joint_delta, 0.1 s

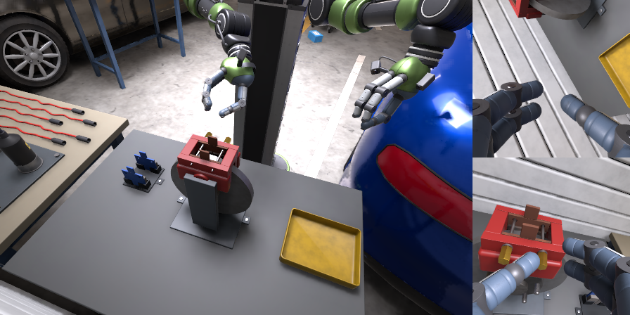R joints -46 -19 110 -17 -36 107, 463 -4 317, 91 -16 -38, 0 -92 38, 21, tips 0 -20 145, 12 19 147, -12 19 147. L joints 37 -11 123 14 -97 -80, 447 323 364, 66 -50 -56, -27 53 -80, 17, tips 0 18 145, 12 -16 146, -12 -16 146. Torso joints 836. Base. Camera 913 181 675, -64 -18 -74, -31 95 3

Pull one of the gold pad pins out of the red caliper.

R537524428529555466501t500500500i500500500m500500500 L500500500500500500501t500500500i500499500m500499500 B500500500
